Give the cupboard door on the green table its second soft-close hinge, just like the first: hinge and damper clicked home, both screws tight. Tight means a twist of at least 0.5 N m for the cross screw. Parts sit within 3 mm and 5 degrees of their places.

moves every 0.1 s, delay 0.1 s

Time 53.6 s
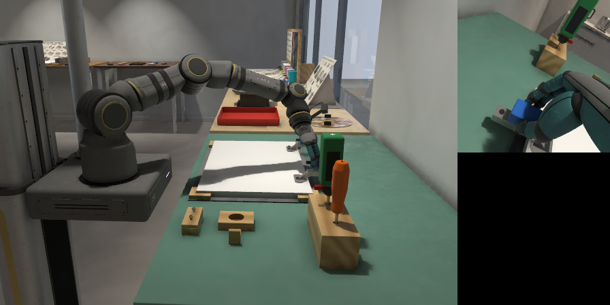C517 R564592511533594491483496401020t512521604i520552606m505555605e478532519

R500493505482500501500
R500495504485500501500t503520494i498487495m500494498
R500497502t503522493i498486495m500493497
R500499499496500500500t503520494i498487495m500494498
R500499499t503518495i498488496
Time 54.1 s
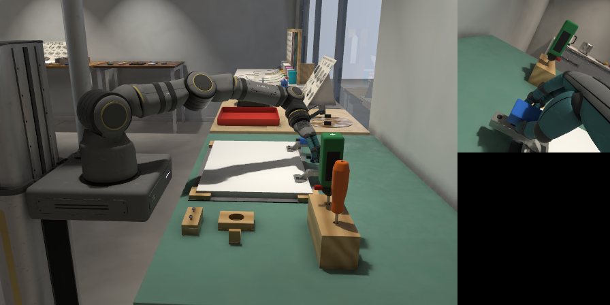C517 R564589513532590471484475405020t512521604i521552606m506554605e481544518

hold
Ri497488496
R500500499
R501503499499501501500
R499507499498502501500e514535480
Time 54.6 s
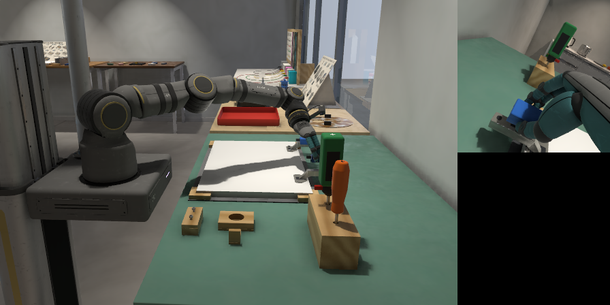C517 R564589513532590470484474405020t513521605i520552606m506554605e481546518

R498509499e511533482
R497507498499502500500t503520494m499494498e506520489
R498503498500501500500t503519495m499495498
hold
hold
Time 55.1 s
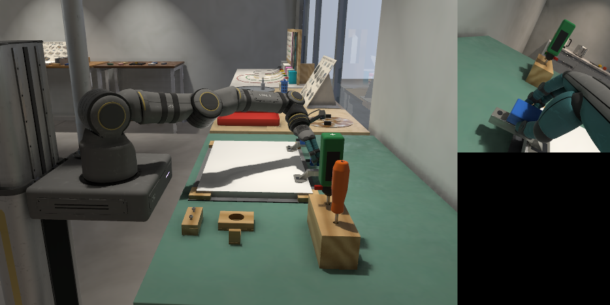C517 R564592513531589467482472406020t513521605i520553606m505554605e484554513

R500499499
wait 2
R502500499502499500500
R502503499504498500500e488472518
R501505499
R499505499503499499500t502520494m500494498
